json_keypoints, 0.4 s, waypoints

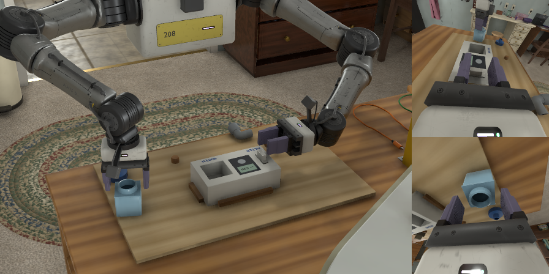R 570 -344 92, 0 0 -100, -30 -95 0, 74. L 575 6 112, 1 -100 1, -100 -1 0, 36. Base. Camera 1638 -592 883, -78 32 -53, 38 92 0
{"right": {"points": [569.9, -343.3, 211.8, 584.5, -298.9, 91.7, 555.9, -388.5, 91.9]}, "left": {"points": [574.0, 126.4, 109.9, 547.5, 6.1, 111.5, 603.0, 6.7, 111.7]}, "base": [0.0, 0.0, 0.000]}

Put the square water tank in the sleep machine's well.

{"right": {"points": [569.7, -343.6, 187.8, 584.6, -298.7, 67.9, 555.3, -388.0, 67.7]}, "left": {"points": [543.9, 191.2, 165.9, 517.4, 70.9, 167.4, 572.9, 71.5, 167.7]}, "base": [-0.1, 0.0, 0.000]}
